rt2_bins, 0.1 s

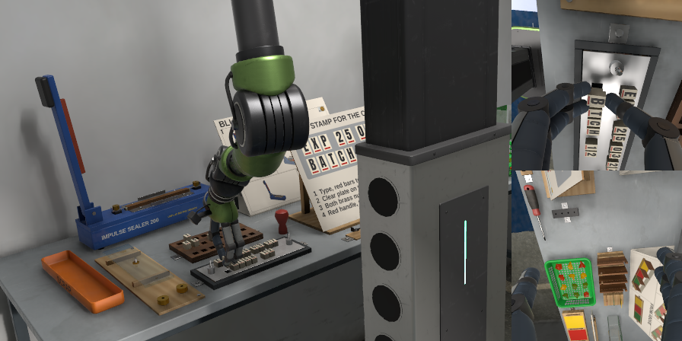R 528 -683 362, 0 0 -100, 100 0 0, 126, tips 0 -75 146, 12 74 147, -12 74 147. L 342 151 47, 0 0 -100, 100 -1 0, 15, tips 0 17 145, 12 -15 147, -12 -15 147. Base. Camera -760 778 605, 80 -53 -28, -57 -82 -9

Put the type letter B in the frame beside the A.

0 128 128 128 128 128 128 0 128 128 128 128 128 128 128 128 128 128 129 125 128 128 128 254 128 128 128 128 128 128 128 128 128 128 128 128
